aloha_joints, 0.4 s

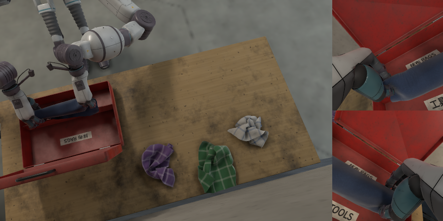R joints 110 42 -63 112 50 -95 63, 785 -125 931, 0 0 -100, 100 -7 0, 37, tips 20 23 153, 30 81 155, 6 81 155. L joints 101 35 -48 110 43 -101 52, 796 122 944, 2 0 -100, -100 -2 -2, 0, tips 23 -45 154, 31 -65 155, 8 -63 155. Torso joints 286. Base. Camera 1279 382 2020, -29 6 -96, 31 95 -4
[1.757, 0.618, -0.835, 1.921, 0.757, -1.757, 0.903, 0.00, 0.023, -0.045, 0.154, 0.031, -0.065, 0.155, 0.008, -0.063, 0.155, 1.922, 0.725, -1.092, 1.950, 0.870, -1.654, 1.095, 0.31, 0.020, 0.023, 0.153, 0.030, 0.081, 0.155, 0.006, 0.081, 0.155, 0.286, 0.000, 0.000, 0.000]

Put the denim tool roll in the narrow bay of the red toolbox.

[1.715, 0.647, -0.829, 2.006, 0.758, -1.780, 0.945, 0.00, 0.026, -0.080, 0.139, 0.029, -0.044, 0.145, 0.007, -0.050, 0.148, 1.890, 0.752, -1.091, 2.033, 0.865, -1.679, 1.142, 0.19, 0.024, 0.060, 0.144, 0.029, 0.058, 0.147, 0.007, 0.066, 0.149, 0.287, 0.000, 0.000, 0.000]
